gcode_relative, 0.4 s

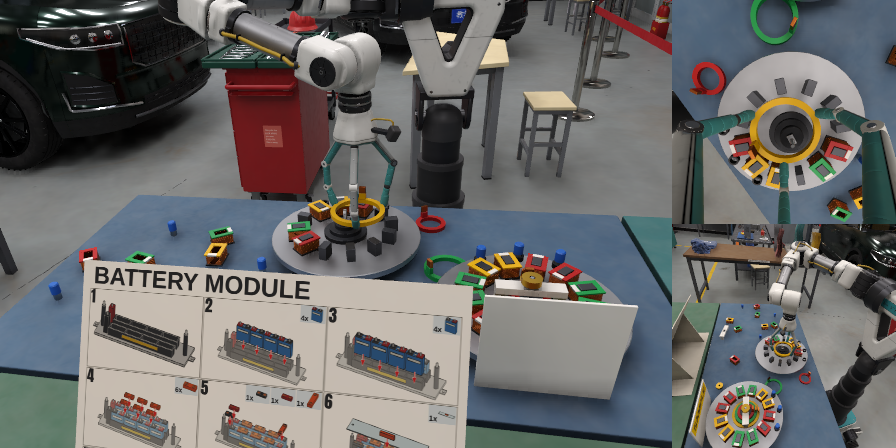R 367 -226 89, 0 1 -100, 41 -91 -1, 102, tips 0 -55 199, 51 29 199, -50 29 199. Base. Camera 1280 -233 573, -87 -4 -49, -2 100 -4

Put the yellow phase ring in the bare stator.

G91 G1 X-2.2 Y-13.8 Z-16.6 A-0.1 B0.0 C2.4 S87.2
